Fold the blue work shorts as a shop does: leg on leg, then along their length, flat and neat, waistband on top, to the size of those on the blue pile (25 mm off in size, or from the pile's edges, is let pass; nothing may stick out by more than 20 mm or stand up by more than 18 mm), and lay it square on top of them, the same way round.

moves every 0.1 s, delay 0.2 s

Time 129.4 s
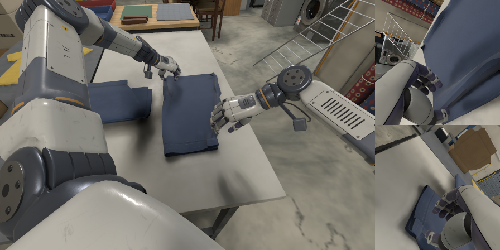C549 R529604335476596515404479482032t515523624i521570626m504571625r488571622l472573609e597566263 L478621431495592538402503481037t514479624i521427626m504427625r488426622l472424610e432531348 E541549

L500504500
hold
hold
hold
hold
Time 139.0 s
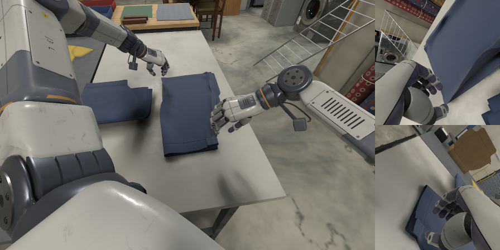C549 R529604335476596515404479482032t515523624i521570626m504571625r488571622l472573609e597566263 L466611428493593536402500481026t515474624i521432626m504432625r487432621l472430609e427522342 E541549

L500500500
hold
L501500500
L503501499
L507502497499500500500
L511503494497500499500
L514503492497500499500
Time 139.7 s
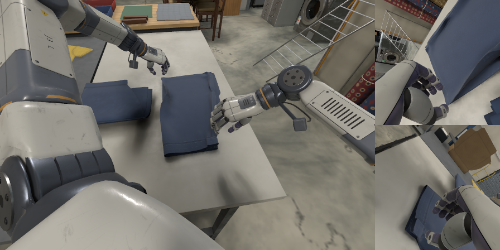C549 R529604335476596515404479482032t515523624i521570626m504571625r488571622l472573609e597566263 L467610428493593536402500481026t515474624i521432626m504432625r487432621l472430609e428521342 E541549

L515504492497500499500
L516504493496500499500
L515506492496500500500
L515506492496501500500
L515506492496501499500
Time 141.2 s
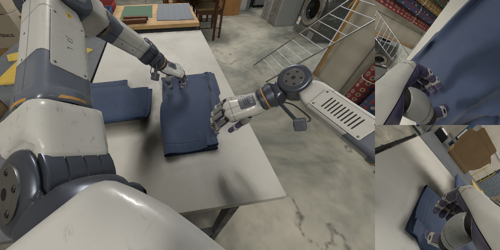C549 R529604335476596515404479482032t515523624i521570626m504571625r488571622l472573609e597566263 L486623415496597524402500481026t515474624i521432626m504432625r487432621l472430609e437523347 E541549

L482502497
L482501497
L482501497
L482500498
L483500497
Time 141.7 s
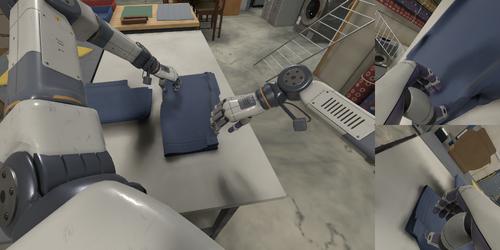C549 R529604335476596515404479482032t515523624i521570626m504571625r488571622l472573609e597566263 L478625414496597524402500481026t515474624i521432626m504432625r487432621l472430609e431524345 E541549

L486495498
L490490499
L495485499
L498483499
L501482501
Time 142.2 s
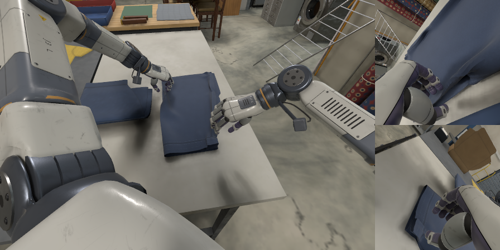C549 R529604335476596515404479482032t515523624i521570626m504571625r488571622l472573609e597566263 L470623413496597524402501481026t515474624i521432626m504432625r487432621l472430609e425523342 E541549

L504482502
L506483503
L508485504
L510486506
L511486506
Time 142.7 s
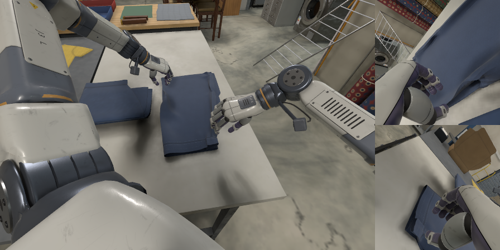C549 R529604335476596515404479482032t515523624i521570626m504571625r488571622l472573609e597566263 L471613413496597524402501481026t515474624i521432626m504432625r487432621l472430609e427517340 E541549

L511486505
L510487505
L508489504
L506492503
hold
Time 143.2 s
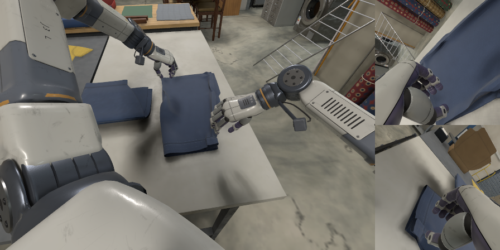C549 R529604335476596515404479482032t515523624i521570626m504571625r488571622l472573609e597566263 L477606416496597524402500481026t515474624i521432626m504432625r487432621l472430609e432513340 E541549

L501499501
hold
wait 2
L499499501
L497497503501499499500
L494494506503498498500
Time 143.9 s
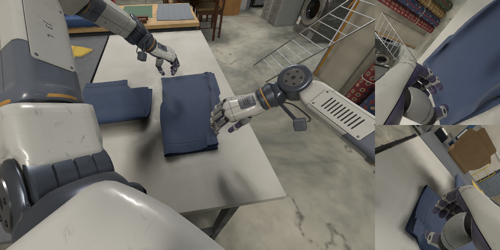C549 R529604335476596515404479482032t515523624i521570626m504571625r488571622l472573609e597566263 L478604417496597524402500481026t515474624i521432626m504432625r487432621l472430609e434512340 E541549

L490491509505497497500
L486489512506496496500e487500495
L482487514508495496500e485500493
L479485516509494495500e481502492
L476484517510493494500e477506491
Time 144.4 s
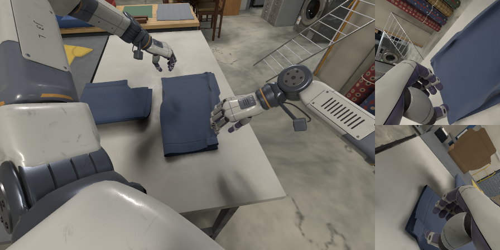C549 R529604335476596515404479482032t515523624i521570626m504571625r488571622l472573609e597566263 L474600421499595530403506477026t515474624i521432626m504432625r487432621l472430609e430512338 E541549

L472484519510492494500e475508490
L469486519511490493500e473511489
L468487518511489493500
L466490517510489493500
L466494516510488494500e473521489
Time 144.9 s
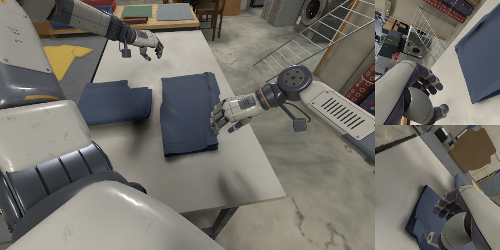C549 R529604335476596515404479482032t515523624i521570626m504571625r488571622l472573609e597566263 L461592431503588547408522466026t515474624i521432626m504432625r487432621l472430609e417515333 E541549

L467500515509488494500e475524490
L470505513508488494500e477528492
L475511512506488494500e479533493
L482517510504488494500e483537496
L489521509502489494500e488537499
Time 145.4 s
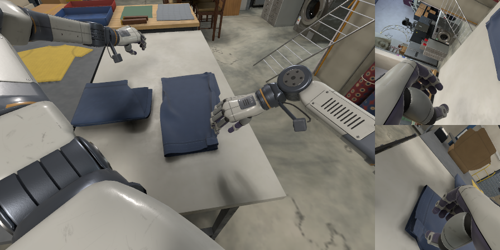C549 R529604335476596515404479482032t515523624i521570626m504571625r488571622l472573609e597566263 L445589439502579561420537454026t515474624i521432626m504432625r487432621l472430609e403527328 E541549

L498525509500491495500e494538503
L507527508499492496500
L516529507497494497500
L525528507496496498500
L533529506494498500500
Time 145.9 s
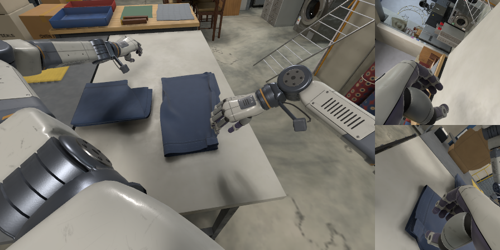C549 R529604335476596515404479482032t515523624i521570626m504571625r488571622l472573609e597566263 L439601444498577563436547440026t515474624i521432626m504432625r487432621l472430609e398547328 E541549

L544524505493501500500
L553517503493504501500e523522518
L556512500494506502500
L560505499495508502500
L561503497494510504500e531509520
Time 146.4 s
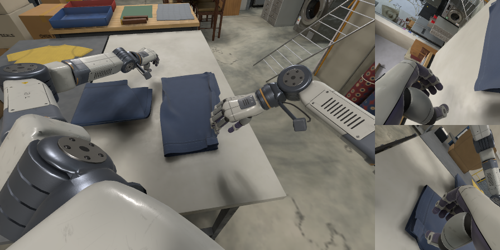C549 R529604335476596515404479482032t515523624i521570626m504571625r488571622l472573609e597566263 L456614447498583555438542434026t515474624i521432626m504432625r487432621l472430609e406563335 E541549

L556498496495510505500e530501519
L552494495495510506500e530498518
L544494494495510508500e528497515
L538492494496509509500e526494513
L532491494497508509500e524491512
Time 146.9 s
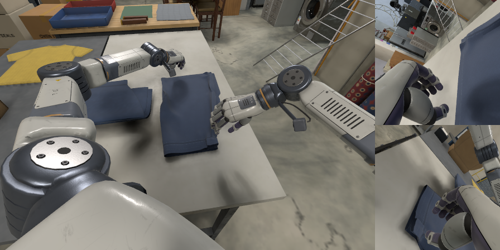C549 R529604335476596515404479482032t515523624i521570626m504571625r488571622l472573609e597566263 L489616445499589546424529442026t515474624i521432626m504432625r487432621l472430609e422567345 E541549

L529489494497508509500e523488511
L524488495498508509500e521489509
L521487495499507508500e518490507
L517488495499506507500e515487506
L514488496499505506500e514489505
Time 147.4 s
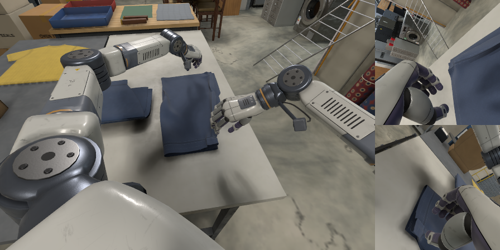C549 R529604335476596515404479482032t515523624i521570626m504571625r488571622l472573609e597566263 L506611441491591541412512455026t515474624i521432626m504432625r487432621l472430609e435562351 E541549

L511489497499504505500e512491504
L508492498499504504500e510493503
L505494499500503503500e506494502
L504495499e504497502
hold
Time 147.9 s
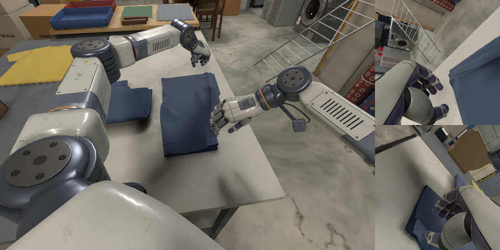C549 R529604335476596515404479482032t515523624i521570626m504571625r488571622l472573609e597566263 L513606439485590541407502462026t515474624i521432626m504432625r487432621l472430609e442558353 E541549

hold
hold
hold
L499504499
L499508498
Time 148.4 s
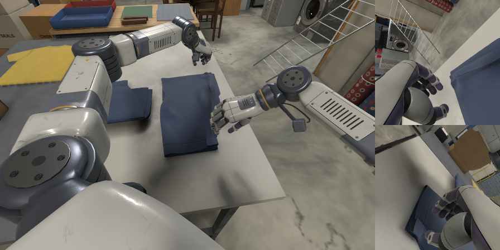C549 R529604335476596515404479482032t515523624i521570626m504571625r488571622l472573609e597566263 L514604439484590541407500464026t515474624i521432626m504432625r487432621l472430609e442557353 E541549

L498512497
L498515497
L498516497
L499516497
L500516497
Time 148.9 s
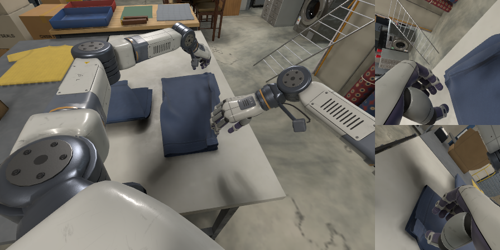C549 R529604335476596515404479482032t515523624i521570626m504571625r488571622l472573609e597566263 L513610438485590541407500464026t515474624i521432626m504432625r487432621l472430609e441558353 E541549

L500517496
L500517496
L500516497
L501516498
L503516498
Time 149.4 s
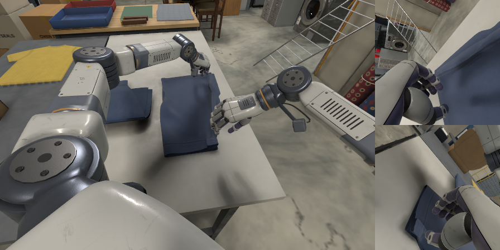C549 R529604335476596515404479482032t515523624i521570626m504571625r488571622l472573609e597566263 L513618436485590541407500464026t515474624i521432626m504432625r487432621l472430609e440562353 E541549

L507513500
L512510501
L515505502
L516502502500500501500e517498504
L517500502
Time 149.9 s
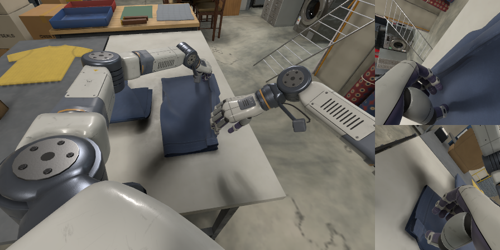C549 R529604335476596515404479482032t515523624i521570626m504571625r488571622l472573609e597566263 L517626436485590541407500464026t515474624i521432625m504432625r487432621l472430609e443565353 E541549

L518499503500500500500i501500500
L516500503
L516500503
L517500503i500499500
L517500503
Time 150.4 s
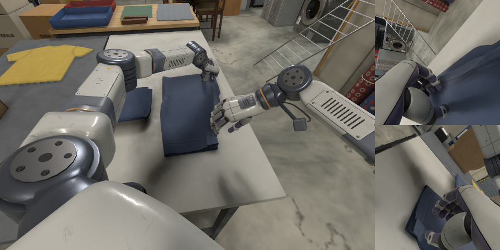C549 R529604335476596515404479482032t515523624i521570626m504571625r488571622l472573609e597566263 L525625437484590541407500464026t515474624i521433625m504432625r487432621l472430609e452564354 E541549

L517500503
L516499502
L513495502
L509490501
L505487500
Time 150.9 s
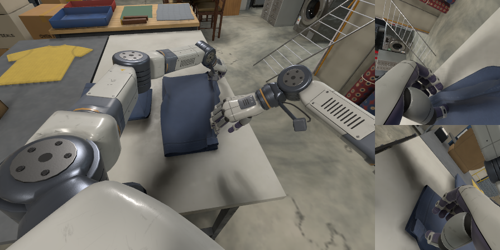C549 R529604335476596515404479482032t515523624i521570626m504571625r488571622l472573609e597566263 L534625438484590541407500464026t515474624i521432625m504432625r487432621l472430609e462565355 E541549

L502485498
L498485496
L494487494
L492490491
L491491490
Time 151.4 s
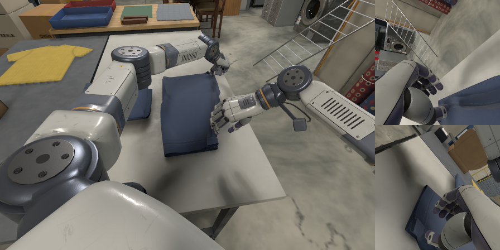C549 R529604335476596515404479482032t515523624i521570626m504571625r488571622l472573609e597566263 L535618438484590541407500464026t515474624i521432625m504432625r487432621l472430609e462563355 E541549

L490491489
L489492489e480492499
L489493489e482493499
L489493490e484494499
L490493489
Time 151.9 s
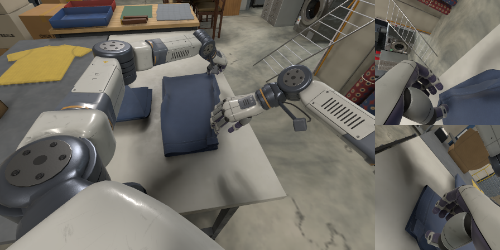C549 R529604335476596515404479482032t515523624i521570626m504571625r488571622l472573609e597566263 L530613432484590541407500464026t515474624i521432625m504432625r487432621l472430609e452559355 E541549

L490493489
L489493489
L489493490
L492495491
L494496494
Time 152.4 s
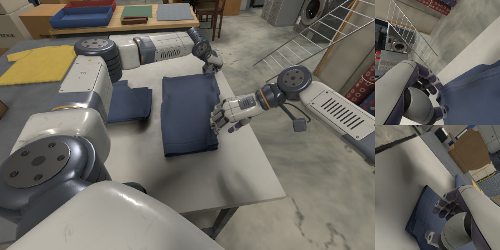C549 R529604335476596515404479482032t515523624i521570626m504571625r488571622l472573609e597566263 L525610427484590541407500464026t515474624i521432625m504432625r487432621l472430609e443557354 E541549

L497498497
hold
hold
hold
R500498500499502500500t500489500i500511500m500511500r500511500l501509500 L496497498498498497500t500512500i500488500m500488500r500489500l500487500
R500497499497506500500t500488500 L491494495496495495500t500514500i500486500m500486500r500486500l501488500
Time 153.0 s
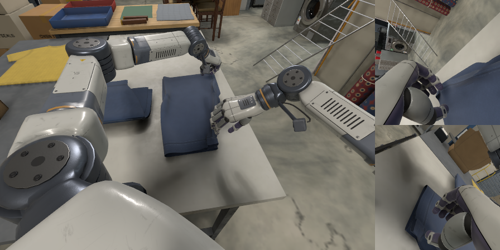C549 R529604335476596515404479482032t515523624i521570626m504571625r488571622l472573609e597566263 L522608424484590541407500464026t515474624i521432625m504432625r487432621l472430609e439556353 E541549

R500495498495509500500r500509500 L485491492494492492500t500512500
R500494498493512500500l500504500 L482489489493490489500m500495500l500495500
R500494498492513499500i500501500 L480488488492489488500r500498500
R500495499492513499500e507489495 L479489487492489488500
R500495499493513499500e506488497 L479490487492489488500
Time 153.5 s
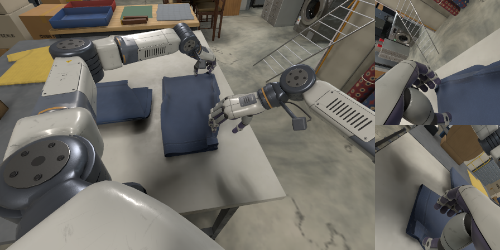C549 R529602334478597510402478498054t515512624i521581626m504582625r488582622l473583609e599565261 L516604420492595531413509452054t515488624i521419625m504418625r487418621l473417609e431556350 E541549

R500496499492514500500e506490496 L480491487492489488500
R500496499492514500500 L481492486491489488500
R500497499493513500500 L480494486491489488500
R500498500493513499500 L480495486492489488500
R500498500493513499500 L480496485492489489500
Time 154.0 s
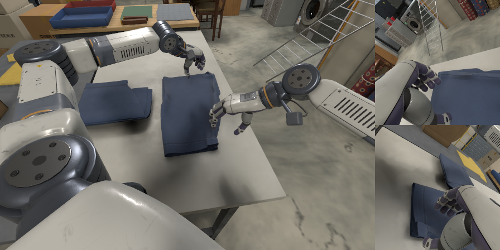C549 R529600333481598502405481523055t515511624i521581626m504582625r488582622l473584609e602559260 L507599413508598518426517435055t515488624i521419625m504418625r487418622l472415610e417555343 E541549

R500499500494514500500 L480498484494489492500
R500500500496516500500e507486494 L481500483495488495500
R499500500498517499500 L481500481497486498500
R497500499500517499500 L480500480498486500500
R496501499501518499500 L480500479498486501500
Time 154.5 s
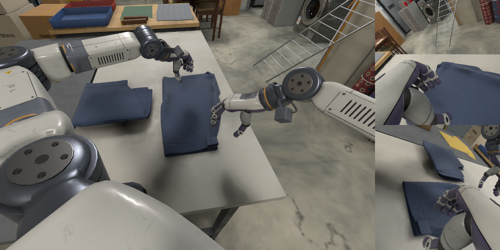C549 R529599333481598496416486552055t515511624i521581626m504582625r488582622l473584609e604554258 L496598403522597509447520417055t515488624i521419625m504418625r487418622l472415610e404554334 E541549

R495501499501518499500e501469495 L480500479498486502500
R495502500501518499500e495462498 L481500479498486502500
R494502500501518500500e488458501 L481500479499486502500
R493503500501519500500e481454503 L481500478499485502500
R493504500500518499500e478460505 L481500478498486502500
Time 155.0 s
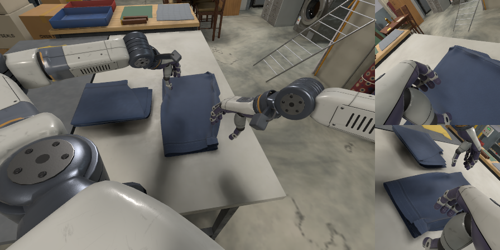C549 R527600333483598503437486576055t515511624i521581626m504582625r488582622l473584609e605539255 L485598392517598512470516406055t515488624i521419625m504418625r487418622l472415610e396552326 E541549

R494503500500514500500e485478504 L485500482498489502500
R496502501500510500500 L490500487499492501500
R499501501500506500500 L495500493499496501500
hold
hold
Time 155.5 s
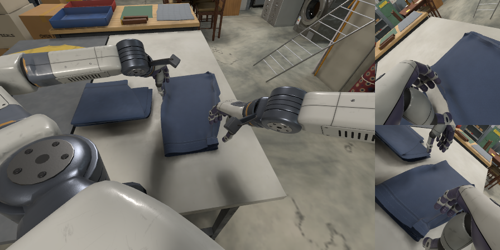C549 R524601334485598508458486590055t515511624i521581626m504582625r488582622l473584609e598524257 L477597383512598513490515402055t515488624i521419625m504418625r487418622l472415610e392551320 E541549

hold
R500500500 L501500500
R501500500 L502500500 B500500501
R502500499500501500500 L504500500 B500500502
R503500499 L505500501500501500500 B500500504
R504500499500501500500 L506500501 B500500505
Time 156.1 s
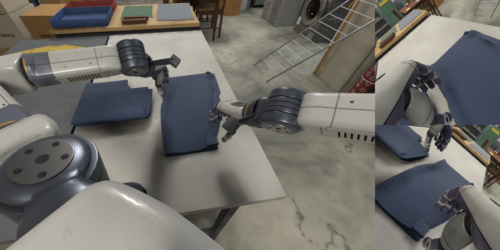C549 R524601334485598508459486590055t515511624i521581626m504582625r488582622l473584609e598524257 L478597382512599512490514401055t515488624i521419625m504418625r487418622l472415610e392551320 E541549

R505501498500501500500 L506500500500501500500 B500500506
R506501498500502500500 L508500500500502500500 B500500507
R507500498 L510500501500502500500 B500500509
R508499497500502500500 L512501501500502500500 B500500510
R508500497500502500500 L512501501500502500500 B500500510
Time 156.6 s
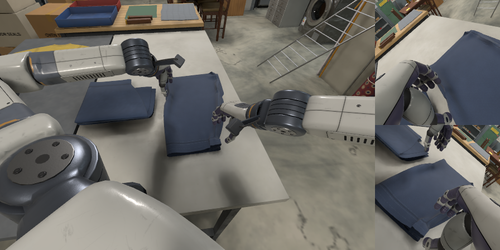C549 R527601333485598509461486591055t515511624i521581626m504582625r488582622l473584609e600524255 L481597383512599512487514402055t515488624i521419625m504418625r487418622l472415610e394552323 E541549

R509500497500502500500 L514500500500502500500 B500500511
R510500496500503500500 L515499500500503500500 B500500513
R511500496500503500500e506498493 L516500501500503500500 B500500514
R512500496500503500500e506499493 L517500501500503500500 B500500515
R513500495500503500500e508499491 L519500500500503500500 B500500516
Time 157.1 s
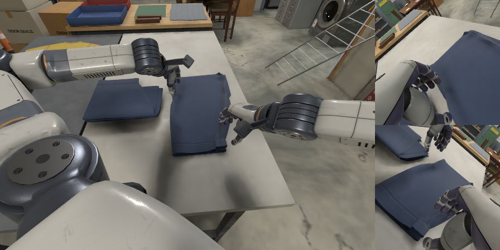C549 R531601331485598510465486593055t515511624i521581626m504582625r488582622l473584609e603525252 L489597383512599512483514402055t515488624i521419625m504418625r487418622l472415610e398552328 E541549

R513501494500504500500 L520500500500504500500 B500500517
R514500494500504500500 L521500499500504500500 B500500518
R514500494500504500500 L521500499500504500500 B500500519
R515500494500504500500 L522500499500504500500 B500500519
R515500493500504500500 L523500498500504500500 B500500520
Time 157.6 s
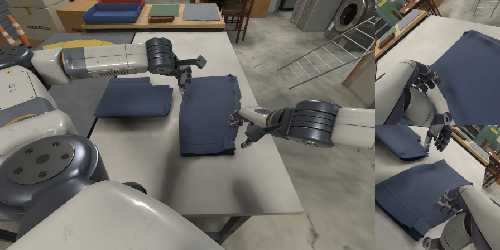C549 R539601328486598511471486595055t515511624i521581626m504582625r488582622l473584609e607525247 L499598383513599511477513404055t515488624i521419625m504418625r487418622l472415610e405554335 E541549

R516500492500504500500 L524500498500504500500e517501513 B500500521
R516500492500504500500 L525500498500504499500e517499513 B500500522
R516501491500504500500 L526500497500504499500e519498513 B500500522
R517501490500505500500 L526500496500505500500 B500500522
R517500490499505500500 L527500496500505500500 B500500523
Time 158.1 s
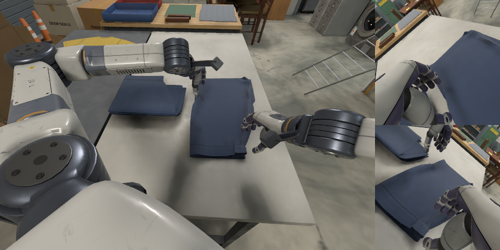C549 R547602324487598512479485597055t515511624i521581626m504582625r488582622l473584609e613526240 L512598382514598509470514406055t515488624i521419625m504418625r487418622l472415610e414555342 E541549

R517500490499505500500e507497486 L527500495500505500500 B500500524
R517500490500505500500e507498485 L527500495500505500500 B500500524
R517500489500505500500 L527500494500505500500 B500500524
R517500488500505500500 L528500494500505500500 B500500524
R517499488500505500500 L528500493500505500500 B500500524
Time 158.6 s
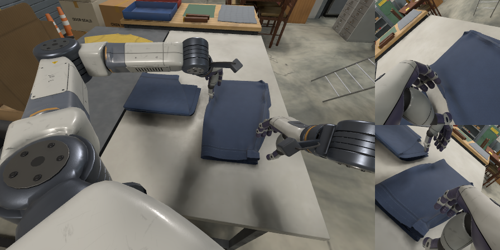C549 R555601319488598513487486598055t515511624i521581626m504582625r488582622l473584609e618526233 L525598379515599508462513409055t515488624i521419625m504418625r487418622l472415610e425555347 E541549

R517500487500505500500 L528500492500505500500 B500500525
R516500487500505500500 L527499491501505500500 B500500525
R516500487500505500500 L528499491501505499500 B500500525
R516500487500505500500 L528500491500505499500 B500500525
R516500486500505500500e505498481 L527501491500505500500e523498506 B500500525
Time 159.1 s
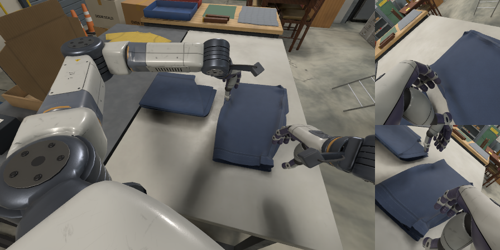C549 R565601312489598514497485599055t515511624i521581626m504582625r488582622l473584609e622528222 L541597375515599507453514413055t515488624i521419625m504418625r487418622l472415610e438556353 E541549

R515501486500505499500e504498482 L526500490500505500500 B500500524
R514500486499505499500 L525499490500505500500 B500500524
R514500486499505500500 L525500489500505500500 B500500524
R514500487500504500500 L525500489500505500500 B500500523
R514501486500505500500 L525501489500505500500 B500500523
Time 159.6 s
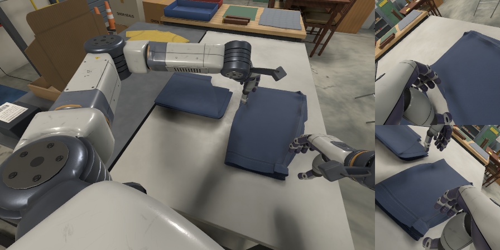C549 R574601305491598515507486599055t515511624i521581626m504582625r488582622l473584609e625528212 L556597370516599506445514418055t515488624i521419625m504418625r487418622l472415610e451556355 E541549

R513500486500505500500 L524500489500505500500 B500500523
R512500486500504500500 L522500488500504500500 B500500522
R512500486500504500500 L522500488500504500500e520497500 B500500522
R511500486500504500500 L521500488500504500500 B500500521
R511500487500504500500 L521499488500504500500 B500500520
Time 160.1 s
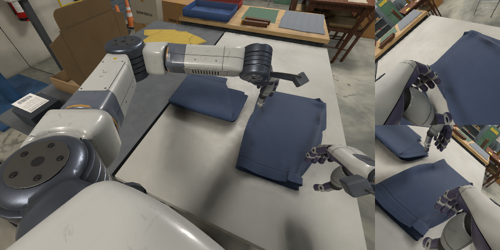C549 R581601297492598516515486598055t515511624i521581626m504582625r488582622l473584609e627530201 L569597363516599504438514423055t515488624i521419625m504418625r487418622l472415610e462557356 E541549

R510500487500504500500 L519501488500504500500 B500500519
R510500488500504500500e500500483 L518500489500504500500 B500500519
R509500488500504500500 L517500489500504500500 B500500518
R508500489500504500500 L517500490500504499500 B500500517
R508500489499503500500 L516500490500503499500 B500500516
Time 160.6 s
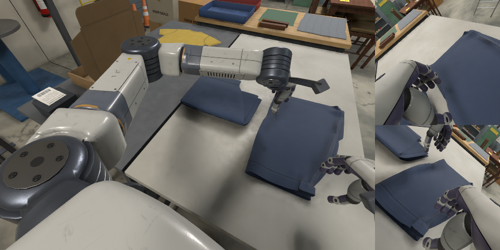C549 R586601290493598517522485596055t515511624i521581626m504582625r488582622l473584609e628532192 L579597357517599503432513428055t515488624i521419625m504418625r487418622l472415610e472556355 E541549

R507500490499503500500 L514500490500503500500 B500500515
R506500490500503500500 L513500491500503500500 B500500514
R505500491500503500500 L512500492500503500500e510497498 B500500513
R505500491500502500500 L512500491500502500500 B500500512
R505500492500502500500 L510499492500502500500 B500500511
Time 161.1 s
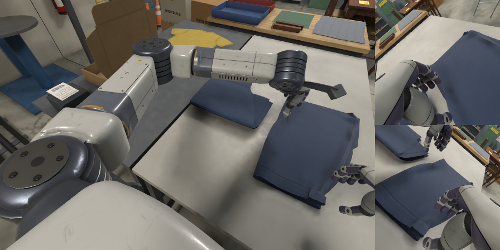C549 R590601285494598517528486595055t515511624i521581626m504582625r488582622l473584609e627534184 L587598352517599502428514432055t515488624i521419625m504418625r487418622l472415610e479557354 E541549

R505500493500502500500 L509500493500502500500 B500500509
R504500495 L508500495 B500500508
R503500495500501500500 L506501495500501500500 B500500507
R502500496500502500500 L505500496500501500500 B500500506
R502500496 L504500497500501500500 B500500505
